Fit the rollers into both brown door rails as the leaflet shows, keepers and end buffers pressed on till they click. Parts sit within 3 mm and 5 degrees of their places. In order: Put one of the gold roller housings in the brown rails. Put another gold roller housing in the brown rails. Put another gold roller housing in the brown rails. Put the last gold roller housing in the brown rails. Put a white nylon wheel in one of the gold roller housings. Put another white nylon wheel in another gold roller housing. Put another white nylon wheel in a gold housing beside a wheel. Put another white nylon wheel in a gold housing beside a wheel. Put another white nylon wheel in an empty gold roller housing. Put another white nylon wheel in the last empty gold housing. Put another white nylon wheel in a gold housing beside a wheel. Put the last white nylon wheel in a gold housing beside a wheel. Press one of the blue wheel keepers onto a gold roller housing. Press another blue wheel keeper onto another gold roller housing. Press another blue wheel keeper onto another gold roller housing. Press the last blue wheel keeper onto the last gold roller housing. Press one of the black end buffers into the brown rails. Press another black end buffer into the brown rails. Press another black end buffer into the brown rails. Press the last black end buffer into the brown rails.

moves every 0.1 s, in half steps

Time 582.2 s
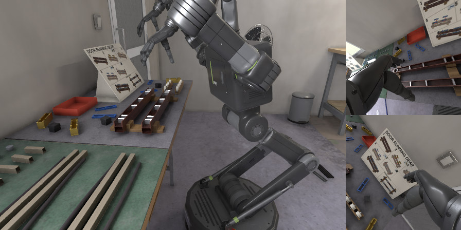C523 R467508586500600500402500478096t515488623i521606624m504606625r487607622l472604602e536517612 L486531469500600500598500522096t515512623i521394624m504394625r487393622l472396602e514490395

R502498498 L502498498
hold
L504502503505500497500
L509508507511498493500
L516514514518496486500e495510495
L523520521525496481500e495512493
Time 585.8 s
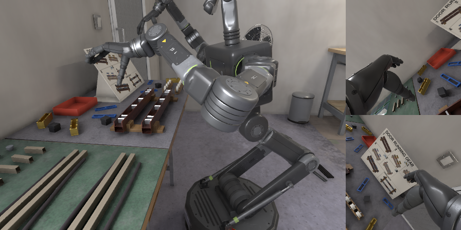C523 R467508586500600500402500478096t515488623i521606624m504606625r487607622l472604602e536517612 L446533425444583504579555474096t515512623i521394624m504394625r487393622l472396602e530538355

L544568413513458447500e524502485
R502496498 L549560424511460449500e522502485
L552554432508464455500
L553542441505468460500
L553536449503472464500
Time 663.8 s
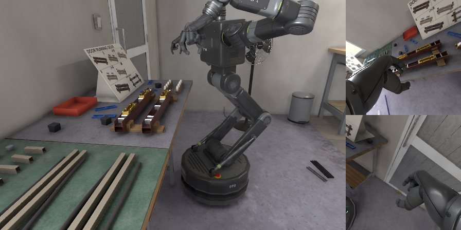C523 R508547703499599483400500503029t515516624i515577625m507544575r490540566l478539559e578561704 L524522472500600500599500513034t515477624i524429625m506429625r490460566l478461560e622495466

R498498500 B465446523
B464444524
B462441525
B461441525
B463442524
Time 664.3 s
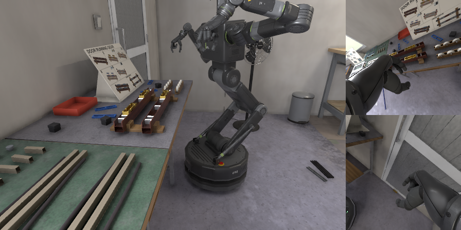C523 R508547728501599483400500495029t515516624i515577625m507544575r490540566l478539559e576561739 L541522498500600500598500521034t515477624i524429625m506429625r490460566l478461560e641495505

B464444523
B467449522
B470454520
B473460517
B478467514
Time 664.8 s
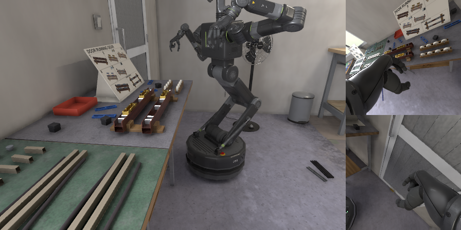C523 R504548756502598483401500486029t515516624i515577625m507544575r490540566l478539559e573561769 L558521531500600500596500529034t515477624i524429625m506429625r490460566l478461560e655495540

B483474511
B489483507
B494492503
B497495503
B495491506
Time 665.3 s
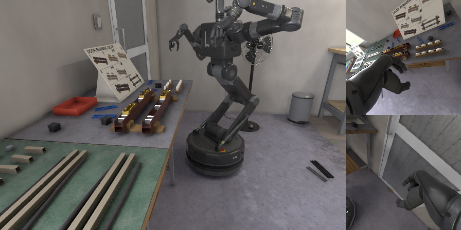C523 R503547763503599483401500484029t515516624i515577625m507544575r490540566l478539559e571561778 L562522539500600500595500532034t515477624i524429625m506429625r490460566l478461560e659495552

B491481512
B486471518
B481463524
B477455528
B475448532
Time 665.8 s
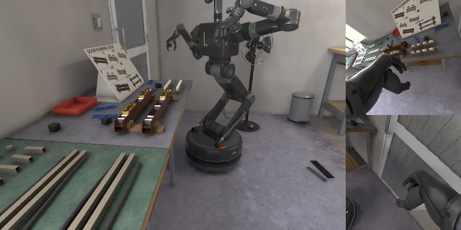C523 R497547773503599483402500478029t515516624i515577625m507544575r490540566l478539559e563561794 L569521553500600500593500537034t515477624i524429625m506429625r490460566l478461560e666495575

B473444536
B472441538
B471438539
B469435540
B470437540
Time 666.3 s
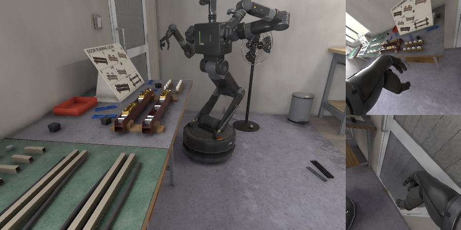C523 R479547795506599484407500464029t515516624i515577625m507544575r490540566l478539559e542561824 L583522588500600500586500551034t515477624i524429625m506429625r490460566l478461560e675495622

B471439539
B472442537
B474448533
B478454529
B481461524
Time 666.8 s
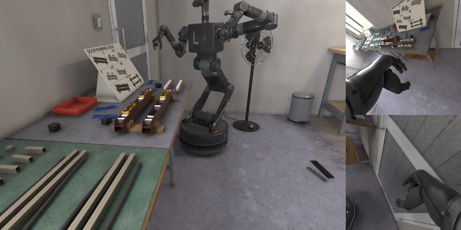C523 R462547812508598485412500453029t515516624i515577625m507544575r490540566l478539559e519561849 L590521619500600500579500561034t515477624i524429625m506429625r490460566l478461560e678495665

B485470519
B489478514
B493487509
hold
hold
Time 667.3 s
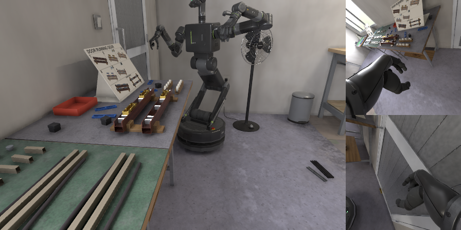C523 R453547818509598485415500448029t515516624i515577625m507544575r490540566l478539559e511561857 L592521633500600500576500565034t515477624i524429625m506429625r490460566l478461560e677495681

hold
hold
hold
hold
hold
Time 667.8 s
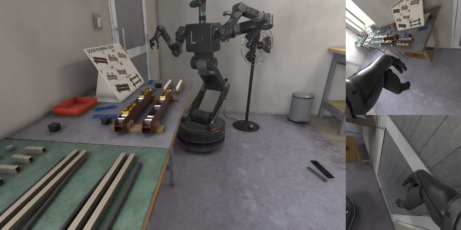C523 R454547818509599485415500448029t515516624i515577625m507544575r490540566l478539559e511561857 L592521632500600500576500565034t515477624i524429625m506429625r490460566l478461560e678495681

hold
hold
R496506481502496500500e509492507
R493518465504492501500e518480517
R490532438506488501500e519466525
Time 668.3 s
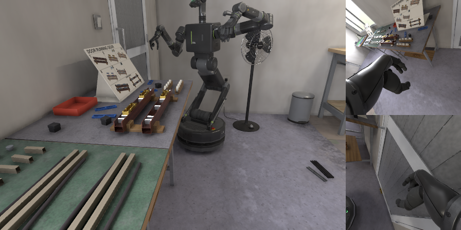C523 R453549815509599487416500446029t515516624i515577625m507544575r490540566l478539559e512559859 L592521632500600500576500565034t515477624i524429625m506429625r490460566l478461560e678495681

R489542418508484501500e499470520
R487550401510480501500e473480508
R484554395510478501500e450486499
R482552395510478501500e436484495
R484554395510478501500e428478494
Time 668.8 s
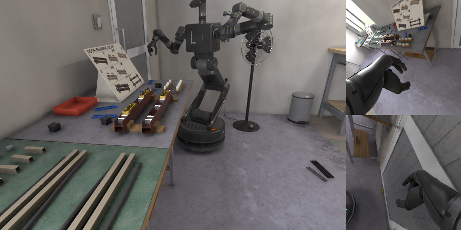C523 R451561793510599496426505433029t515516624i515577625m507544575r490540566l478539559e504554861 L592522632500600500576500565034t515477624i524429625m506429625r490460566l478461560e677495681

R486556395510480501500e419472489
R488560399510482501500e415468484
R489568406508488503500e415452484
R492578414508494503500e413424490
R498588427506504503500e409404486
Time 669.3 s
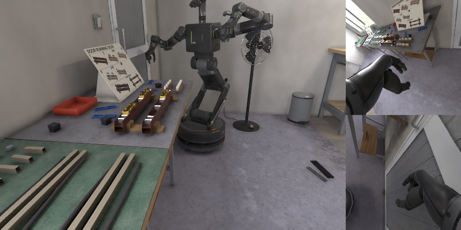C523 R448577770509599506435511425029t515516624i515577625m507544575r490540566l478539559e483542858 L592522632500600500576500565034t515477624i524429625m506429625r490460566l478461560e678495681

R500596437506512503500e397392468
R503604452504520503500e389380444
R505606464502524502500e383380411
R511610475500528502500e388410386
R517612482499534504500e405458372
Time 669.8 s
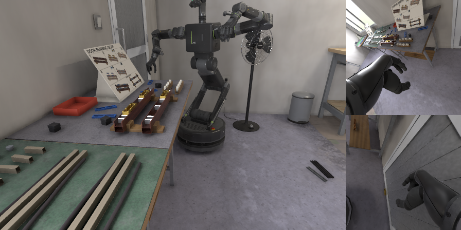C523 R449599760509599509425513435029t515516624i515577625m507544575r490540566l478539559e456515841 L592521632500600500576500565034t515477624i524429625m506429625r490460566l478461560e678495681

R517612490499538504500e428510379
R519610495498540502500e451548398
R520608503496540501500e475574420
R521610507498540502500e489588436
R523610509498538502500e503596448
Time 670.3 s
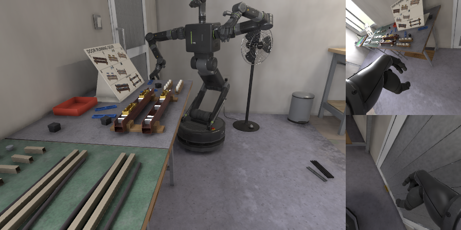C523 R454629759509599505407510464029t515516624i515577625m507544575r490540566l478539559e445526817 L592521632500600500576500565034t515477624i524429625m506429625r490460566l478461560e678495681

R525614509500536500500e509596447
R525612511500532500500e516590446
R525612509500530498500e520584444
R525610509500526498500e525580449
R527610510500524498500e533580454
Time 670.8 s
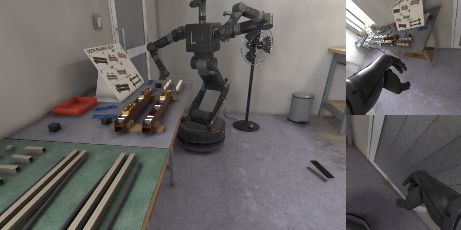C523 R460657761511599501401511490029t515516624i515577625m507544575r490540566l478539559e449548804 L592521632500600500576500565034t515477624i524429625m506429625r490460566l478461560e678495681

R527612512500522498500e540580459
R529610512499522496500e552584475
R527608512499520496500e559580482
R528608514501518494500e564578476
R527604512501516496500e565570469
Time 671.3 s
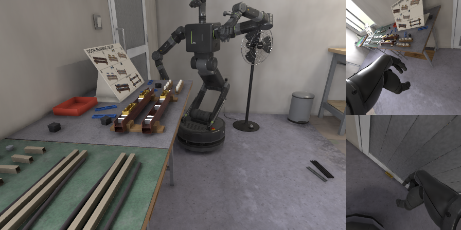C523 R467682763514599499401514507029t515516624i515577625m507544575r490540566l478539559e462568797 L592521632500600500576500565034t515477624i524429625m506429625r490460566l478461560e678495681

R527596512501514496500
R519572509499510496500
R513550506e547536496
R504526503500504500500e530520504
hold
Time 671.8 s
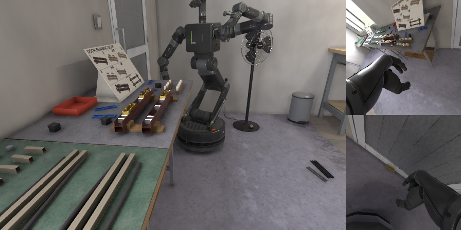C523 R472701766517598497403518516029t515516624i515577625m507544575r490540566l478539559e475579794 L592521632500600500576500565034t515477624i524429625m506429625r490460566l478461560e678495681

R498500500
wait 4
R500500500
hold
hold
R500500500t503502501i500503500
Rt526513499i501516500m499501514r500501503l501500501
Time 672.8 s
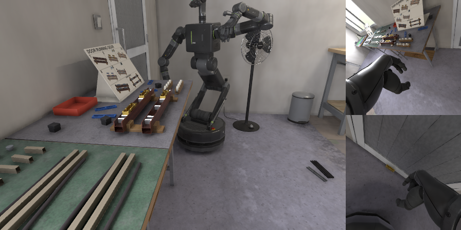C523 R472701766517599497403517516029t516517625i515578625m507544575r490540566l478539559e475579794 L592522632500600500576500565034t515477624i524429625m506429625r490460566l478461560e678495681

Rt548536488i504538493m497525543r499506531l500499514
Rt550556471i509556478m497576546r494544554l493518539
Rt526567457i508544478m499606512r491589538l484558540
Rt494558458i508524484m501585485r494594505l479579513
Rt484535475i504509492m501541477l486565488
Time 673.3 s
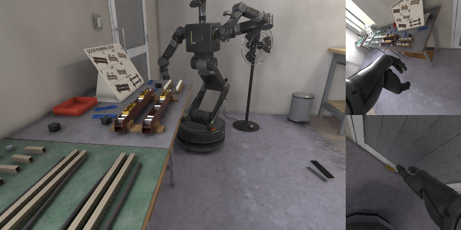C523 R472701766517599497403517516035t571589584i524636604m504642612r482619617l464590604e475579794 L592522632500600500576500565034t515477624i524429625m506429625r490460566l478461560e678495681

Rt492510493i503506495m500505495l496523490
Rt496498505i502497503m500481513r500501499l501504497
Rt494488514i502486512m500425519r502456518l503482511
Rt484483516i502477517m501396482r506409499l511441506
Rt477482514i502480513m501415447r507407460l517423477
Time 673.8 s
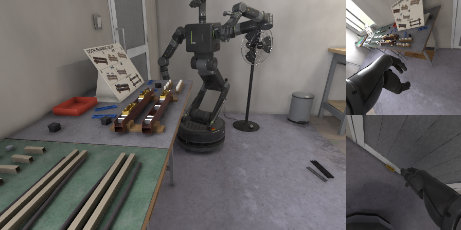C523 R472701766517599497403517516000t548588591i529623615m505558611r487570617l467577604e475579794 L592522632500600500576500565034t515477624i524429625m506429625r490460566l478461560e678495681

Rt482488506i501487508m501460446r505444438l514442456
Rt489494502i500491504
Ri500494503m500500493l503499479
Rt498498500m500501494
R500502500t499498501i500498501r500500499l500501496 L498500500
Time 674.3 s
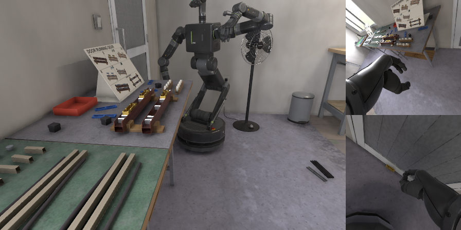C523 R472701766517599497403517516000t533580594i529611621m505540566r490538559l478537556e475579794 L592522632500600500576500565034t515477624i524429625m506429625r490460566l478461560e678495681

R500510502t500498500e508514515 L496508499e500504502
R502520502t499499500e512528528 L496518499e500514502
R501530504t500499500e513540534 L496530499e498524502
R500538500500500498500e512548530 L496536499e497532504
R500548502e515556526 L496546497e497536506
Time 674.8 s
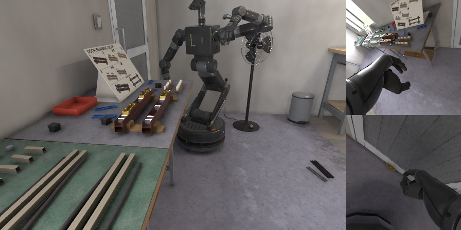C523 R473708766518598498403518516000t533578595i529610622m505540564r490538559l478538555e478587799 L592528632500600500576500565034t515477624i524429625m506429625r490460566l478461560e677499682

R500556502e519562521 L496556497502500498500e497538508
R500558502e520562515 L496558497e497538508
R502552502500500500500e514558514 L496552499e497538508
R500546502e506552513 L496544499e497538508
R500542502e502550514 L498542500e497540508
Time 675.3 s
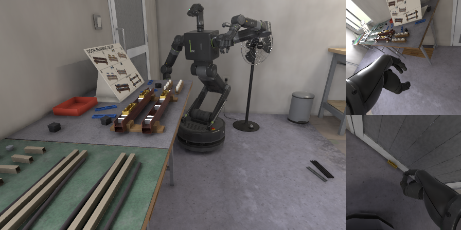C523 R473721767518598498403518516000t533578595i529610622m505540564r490538559l478538555e482601803 L592541631500600501576499565034t515477624i524429625m506429625r490460566l478461560e677508683

R500544500e502552512 L498544500e495540507
R502548502e505554511 L498546500e495542507
R502548500e503554510 L496546499e495542507
R500544500e500552512 L496542497e493544505
R500546502e502552512 L498546498e493546507
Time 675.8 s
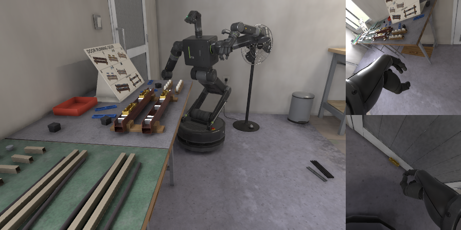C523 R473732767518598498403518516000t533578595i529610622m505540564r490538559l478538555e482614806 L592553631500600501576499565034t515477624i524429625m506429625r490460566l478461560e675518685

R500544502e502552512 L498544500e493546507
R500548500e505554511 L498546500e493546507
R500544500500500500500e502552512 L498542500e491548507
R502546502e504554513 L498546500e491550507
R500546500e504554513 L498546500e491552507
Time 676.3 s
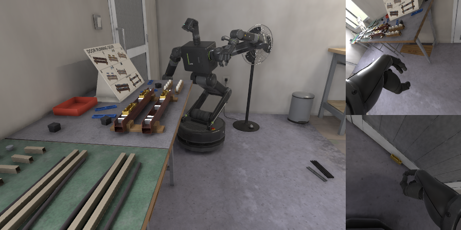C523 R474744768518598499403518516000t533578595i529610622m505540564r490538559l478538555e483626808 L592564631500600501576499565034t515477624i524429625m506429625r490460566l478461560e674530687

R498546498500500500500e505554511 L498546500e491554507
R498544500e505552511 L500542502e491556507
R500542500e506550513 L500540502e489556507
R500542500e508550513 L500540502e489556507
R500542498e508552513 L500540500e489558507
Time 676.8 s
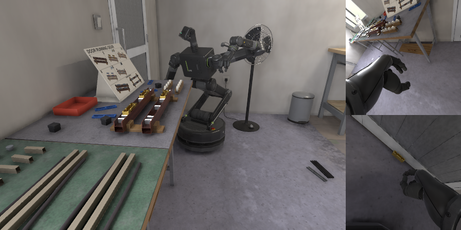C523 R473753767518598499403518516000t533578595i529610622m505540564r490538559l478538555e484639811 L592574631500600501576499565034t515477624i524429625m506429625r490460566l478461560e671544690

R498544498e512554514 L500542502e489564507
R496542497e516554514 L500540502e487566506
R496538497e518552517 L501536504e487570504
R499528496498500502500e519546521 L501526504e488568502
R495518493e526534516 L501514504498500500500e492552501
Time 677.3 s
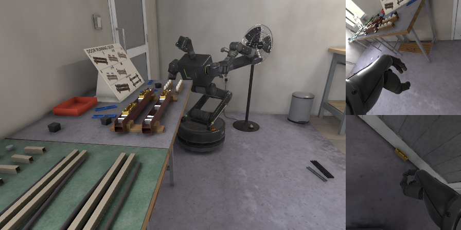C523 R473763766518598499403518516000t533578595i529610622m505540564r490538559l478538555e488652815 L592584631500600501576499565034t515477624i524429625m506429625r490460566l478461560e668560691

R495508495498500502500e531518510 L501504504498500502500e496530499
Re524506501
R502500502 L502500502
hold
hold
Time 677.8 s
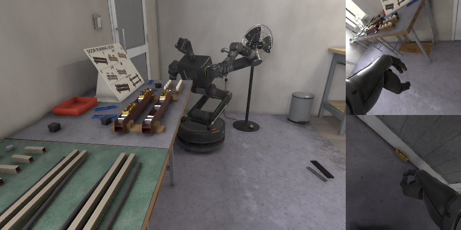C523 R472764766517598498403517516000t533578595i529610622m505540564r490538559l478538555e492654816 L592584632500600500576500565034t515477624i524429625m506429625r490460566l478461560e668564691

hold
B501498500
B504488500
B508473500
R498504502 B512460500
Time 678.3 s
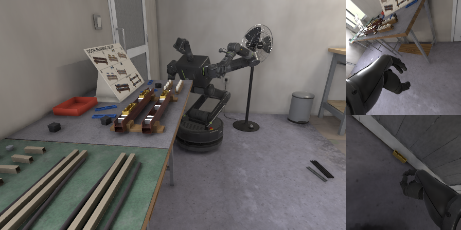C523 R465764769517599498403517516000t533578595i529610622m505540564r490538559l478538555e487654818 L586584635499600500576500565034t515477624i524429625m506429625r490460566l478461560e663564693

B514454500
B514456500
B510467500
B505483500
hold
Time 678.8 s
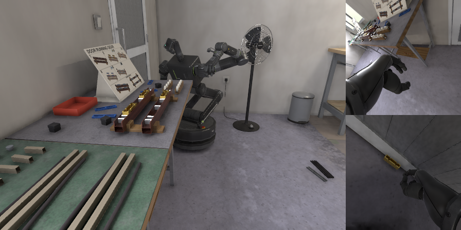C523 R449764775518598497403518516000t533578595i529610622m505540564r490538559l478538555e469654826 L568584642500600500576500565034t515477624i524429625m506429625r490460566l478461560e645564701

hold
hold
hold
hold
hold
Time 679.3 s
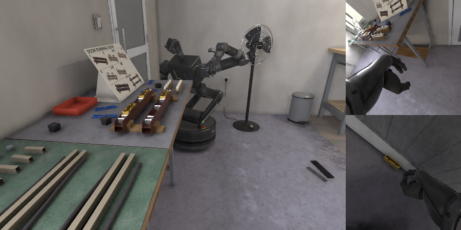C523 R449764775517598498403518516000t533578595i529610622m505540564r490538559l478538555e469654826 L569584641500600500576500565034t515477624i524429625m506429625r490460566l478461560e645564700

hold
R488508498500500502500
R476520497499500504500
R463532493501500506500
R455540492501500508500
R449542489501500508500
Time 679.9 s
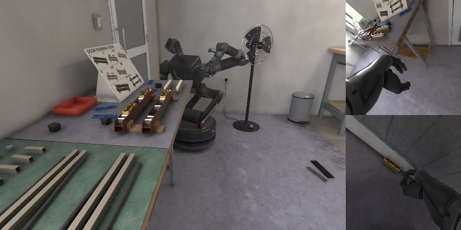C523 R443770774514599498402514516000t533578595i529610622m505540564r490538559l478538555e469658820 L569584641500600500576500565034t515477624i524429625m506429625r490460566l478461560e645564700

R449544491501500510500
R449542491501500510500
R451542491501500508500
R459534492501500506500
R473524494501500506500
